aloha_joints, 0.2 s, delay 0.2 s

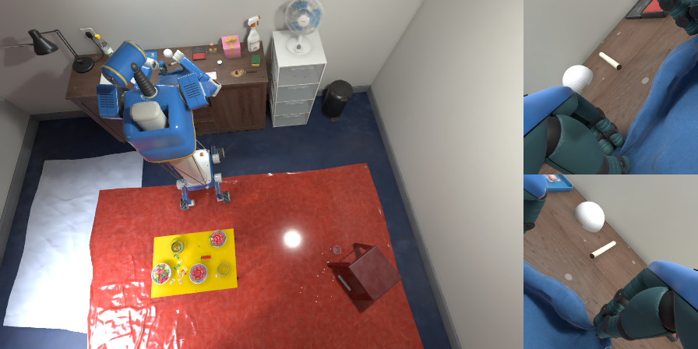R joints 38 22 -33 89 16 -79 41, 649 -86 396, 0 0 -100, 100 2 0, 0, tips 14 44 125, 22 50 125, 2 50 126. L joints 33 13 -21 84 14 -73 17, 653 80 366, -1 0 -100, -97 23 1, 12, tips 15 -32 124, 21 -58 125, 4 -60 125. Torso joints 608. Base. Camera -882 -444 1821, 34 -6 -94, -17 -99 0
[0.573, 0.224, -0.371, 1.467, 0.253, -1.271, 0.300, 0.12, 0.015, -0.032, 0.124, 0.021, -0.058, 0.125, 0.004, -0.060, 0.125, 0.668, 0.381, -0.573, 1.559, 0.275, -1.378, 0.714, 0.00, 0.014, 0.044, 0.125, 0.022, 0.050, 0.125, 0.002, 0.050, 0.126, 0.608, 0.000, 0.000, 0.000]

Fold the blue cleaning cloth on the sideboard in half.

[0.582, 0.220, -0.370, 1.449, 0.254, -1.264, 0.298, 0.00, 0.015, -0.040, 0.124, 0.021, -0.050, 0.126, 0.004, -0.052, 0.125, 0.668, 0.381, -0.573, 1.559, 0.275, -1.378, 0.714, 0.01, 0.021, 0.084, 0.103, 0.017, 0.024, 0.111, 0.006, 0.034, 0.117, 0.608, 0.000, 0.000, 0.000]
